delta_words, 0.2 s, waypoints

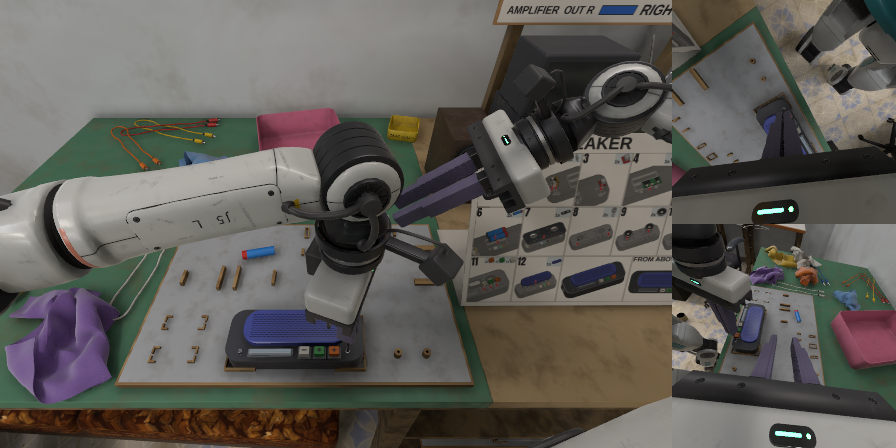R 96 313 344, -77 63 5, 4 -4 100, 26. L 16 410 208, 0 100 0, -36 0 -93, 2. Base. Head -19 45. Camera 526, 0 71 71, 100 0 0

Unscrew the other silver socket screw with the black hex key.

R right 0 tipnear 1 L down 2 ccw 27 close 2 B500500500
